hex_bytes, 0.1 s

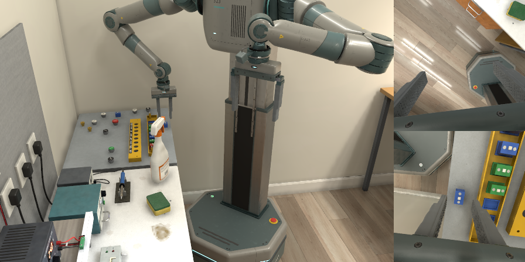R -180 887 1804, 0 100 0, -99 0 -14, 48. L 175 505 1057, 0 100 0, -83 0 55, 128. Base. Camera 948, -1 48 88, 100 1 0

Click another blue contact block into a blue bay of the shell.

8017F98C6800800800BE9800800800800800800000800800800
